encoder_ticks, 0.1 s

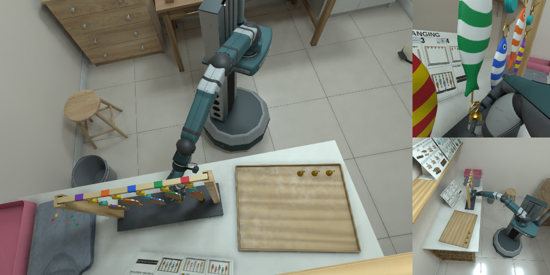R joints 91 63 50 12 47, 73 -844 918, 43 -43 -79, -61 -79 10, 9, tips 16 29 124, 16 61 126, 7 45 62. Torso joints 568. Base. Camera 335 -892 1908, -25 32 -91, 90 42 -10
3089,2767,2622,2179,2585,9,16,29,124,16,61,126,7,45,62,568,0,0,2048

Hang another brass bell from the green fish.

3089,2766,2622,2179,2585,9,15,28,124,16,61,126,7,45,63,568,0,0,2048
